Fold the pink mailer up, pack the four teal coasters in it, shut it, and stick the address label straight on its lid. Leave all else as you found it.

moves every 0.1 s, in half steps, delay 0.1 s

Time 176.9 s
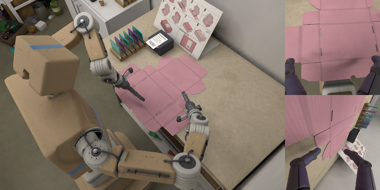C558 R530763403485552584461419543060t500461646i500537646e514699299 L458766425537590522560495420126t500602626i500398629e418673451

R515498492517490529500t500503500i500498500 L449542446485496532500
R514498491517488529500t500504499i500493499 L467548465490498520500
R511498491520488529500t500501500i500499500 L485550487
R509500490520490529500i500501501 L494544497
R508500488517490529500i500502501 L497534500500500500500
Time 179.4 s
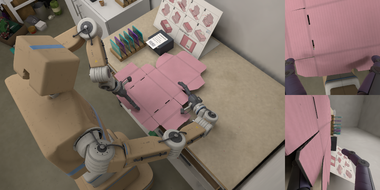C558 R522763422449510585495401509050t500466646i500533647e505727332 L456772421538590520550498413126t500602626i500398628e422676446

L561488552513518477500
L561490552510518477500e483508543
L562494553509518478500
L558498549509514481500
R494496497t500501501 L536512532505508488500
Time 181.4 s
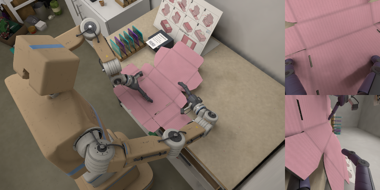C558 R522763422449510585495401509051t500465646i500533647e505727332 L477779437562576520532499405126t500601626i500396627e417687459

Rt500510498
Li500505504
R493494499500500497500 Lt500501500
R481494494499498486500 Li500506504
R470494489501496474500 Li500506504
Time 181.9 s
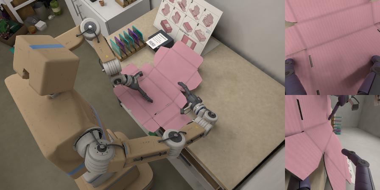C558 R522764422449511585493401509048t500468646i500533647e505727332 L477780437561576521532500405126t500602626i500397628e417687459

R470492489502496467500t500507499 Lt500499501
R473492492505494464500t500505500 Lt500498501
R476492494505492464500t500503500
R476494494507490466500t500502500
R477494493508490464500t500501500 Lt500497501
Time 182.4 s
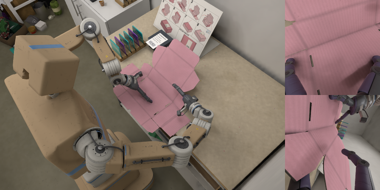C558 R517762420451523584463407503045t500471645i500533647e511718321 L477779437561576521531500405126t500603626i500398629e417687459

R478496494508490464500t500501500
R480496493506490463500t500501500
R480496493505488464500 Lt500498501i500504503
R478498491507488466500t500502500e507464504
R480500493507486466500e505468507 Li500504503
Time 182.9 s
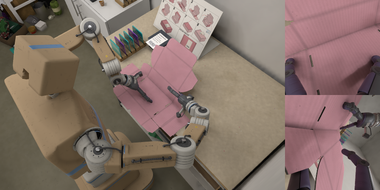C558 R513762418452532582436424492050t500466646i500533647e514710318 L477779437562576520531500405126t500601626i500398628e417687459

R480500493507486466500
R480500493507486466500t500505499
R480502493507486466500
R481502491508484464500e503482494
R481502491509482465500t500506499e501490496
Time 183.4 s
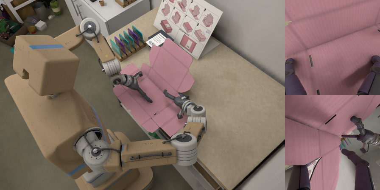C558 R510763416454541579417448478050t500466646i500533647e515702318 L477779437562576520531500405126t500601626i500397628e417687460

R481504491509482465500t500504499i500498499e501496493
R483504492508482467500i500499500e500492497
R483506492508482467500t500503500i500498500e500492497
R484508494510480468500t500506499i500493499e500496500
R483510492510480468500t500508499i500491498e500500500
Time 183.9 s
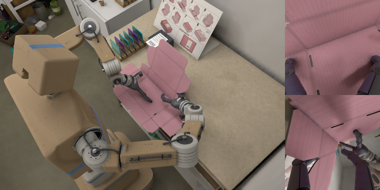C558 R507764414455547576411477461049t500465646i500531647e515699316 L477779437562576520531500405126t500601626i500397628e417687460

R484510494510480468500t500510499i500491498e500502500
R484510494511478470500t500503500i500505501e500504506
R486514495511476470500e499504507 Li500505504
R489514498513476471500t500503500e499506513 Lt500499501
R490514499513478471500e499506513
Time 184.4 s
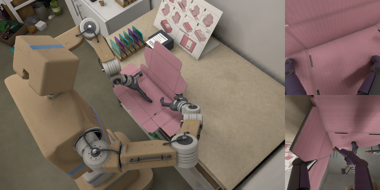C558 R505767413455552573417506444048t500465646i500529646e515699316 L477779437562576520531500405126t500601626i500397628e417687460

R490514499513478471500t500506500e499508510
R489514501513478471500e499508513
R489514501511478472500t500506499e499508516
R490516502508486483500t500506499 Li500506504
R490518502t500506499
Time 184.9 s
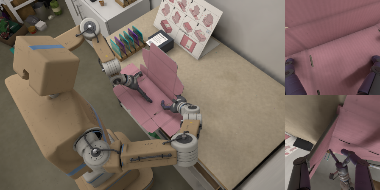C558 R504771413455554571433532433047t500467646i500531646e515700317 L477779437562576520531500405126t500602626i500397628e417687460

R492520500 Lt500498502
R493518499t500506499
R494520497
R494522497 Lt500497502i500504503
R496522496t500507499
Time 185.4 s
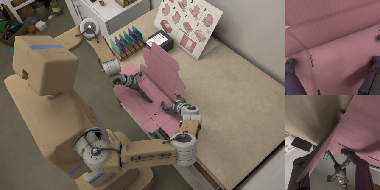C558 R504773413454553571434533433047t500467646i500530646e515702318 L476779437561576521532501405126t500603626i500399629e417687459

R496522496i500502502
Rt500508499i500503502 Lt500497502i500504503
hold
Rt500509498i500504502 L496502499497500500500i500504503
L493468499491502498500i500503502
Rt500509498i500505502 L488434495482506490500t500499501i500502502
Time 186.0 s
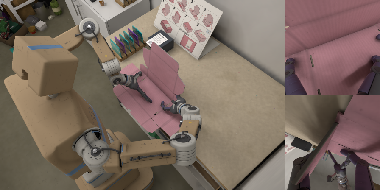C558 R504773413454553571434533432046t500467646i500529645e515703319 L476779437561576520531500405126t500601627i500399629e417687460

Rt500509499i500505503 L471420487469514480500t500494505i500510507
L452430476459520474500t500489508i500517511
Rt500510499 L436438464453524471500t500497503i500503501
Rt500510498i500506503 L427448456452524470500t500496503i500504502
L430454456453524469500t500500501i500496497
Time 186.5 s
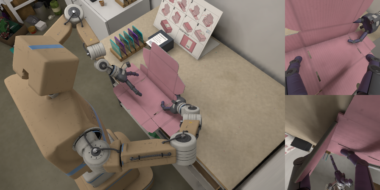C558 R504773413454553571434533432046t500467646i500530646e515702319 L466762430575565487514466407126t500593633i500410637e395684481

L435460458452522470500t500500501i500501501e364596550
Rt500510498i500507503 L449468465449518479500t500499501i500506503
L461474468447512487500t500498502i500503502
L469480472446510494500t500495503i500507504
Ri500508503 L472482472445510499500t500494504i500503502
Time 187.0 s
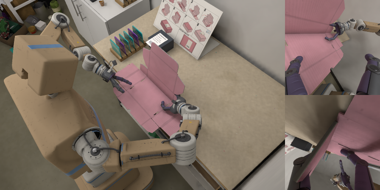C558 R504773413453553571434533432045t500468646i500530646e515702319 L453753420581537454493429430126t500591636i500413638e366703493

L473484470446510500500i500505503
L474488469446510500500t500491505i500514506
Ri500509503 L476492467448510501500t500497503i500502502e485552489
Rt500510497 L478496462448510501500t500498502i500501501e492560485
L481504456456502501500t500498502e502566480
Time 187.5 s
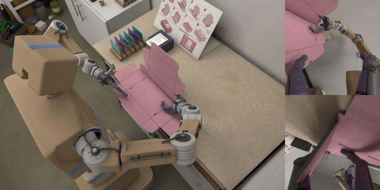C558 R504773413453553571434532432045t500468646i500530646e515702319 L446749411576510436489405472126t500582641i500422644e358714492

Rt500510497i500510502 L483514450465492503500t500495502i500508503
L486534444472486504500t500486505i500522507
Rt500510498 L493550442479482505500t500495503i500502502
Ri500510503 L510564447486476506500i500497500
Ri500511503 L530566460490470508500t500501500i500494498
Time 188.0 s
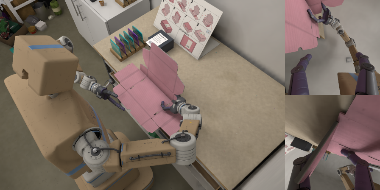C558 R504773413453553571434532432045t500469646i500530646e515702319 L444757398582496442493400498126t500573646i500430648e360734483

L560544484495472509500t500498500i500507502
L578512500499480507500t500499500i500499500e550524465
L561472498502498507500i500498500e554482503
Ri500512503 L535442488503518505500t500502500i500495499
L529434486506530508500
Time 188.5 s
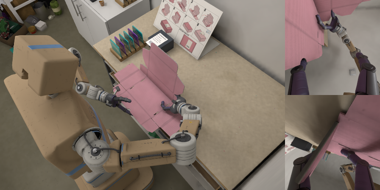C558 R504773413453553571434533432045t500469646i500530646e515702319 L458762395589499453500400501126t500573646i500425646e370746472

L542436489511532512500t500504498i500499499
L554446494512526516500
Ri500512504 L558454495512520516500t500505497i500502500
L554464497512514514500
R493524496498502496500t500508499 L547476502511508512500t500505497i500501499
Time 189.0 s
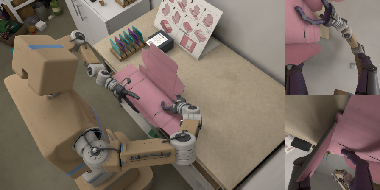C558 R504773413453553571434532432045t500469646i500531646e515702319 L469749392575514436512401492126t500579643i500418642e385725481

Ri500513503 L541482505508504512500i500501500
L539488505508502512500t500505497i500499499
Rt500508498 L540492506509500511500i500499499
L543496509509498511500t500505497i500497498e536458487
Ri500514503 L544502510506494511500t500503498
